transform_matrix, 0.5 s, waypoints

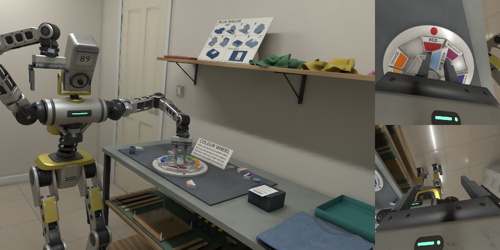R 283 -190 450, 0 0 -100, 0 -100 0, 110. L 339 466 82, 16 -12 -98, -61 -79 -1, 32. Base. Camera 1523 -562 598, -73 65 -20, 65 76 9
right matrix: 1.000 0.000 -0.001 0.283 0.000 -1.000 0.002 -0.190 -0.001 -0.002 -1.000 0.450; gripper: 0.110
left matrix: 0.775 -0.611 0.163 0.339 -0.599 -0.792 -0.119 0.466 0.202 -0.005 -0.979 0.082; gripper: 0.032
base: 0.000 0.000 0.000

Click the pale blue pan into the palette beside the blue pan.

left matrix: 0.483 -0.870 0.099 0.239 -0.851 -0.493 -0.178 0.492 0.204 0.002 -0.979 0.076; gripper: 0.022
